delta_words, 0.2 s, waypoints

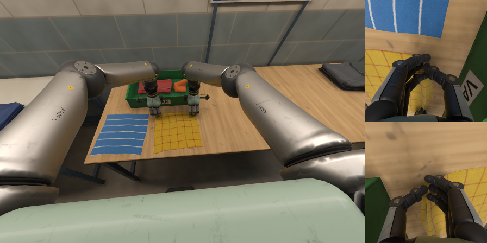R 67 635 515, 2 98 -17, 8 -17 -98, 0, tips 0 -6 141, 23 6 144, 0 12 146, -23 6 144. L -167 622 492, 0 99 -12, -8 12 99, 0, tips 0 2 142, 23 0 143, 0 -13 149, -23 0 144. Base. Head -5 55. Camera 652, 0 82 57, 100 0 0

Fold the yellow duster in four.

R right 0 tipaway 0 close 1t500507497i500497500m500491498r500498499 L open 1t500492496i500500500m500514494r500500499 B499500500 E500497
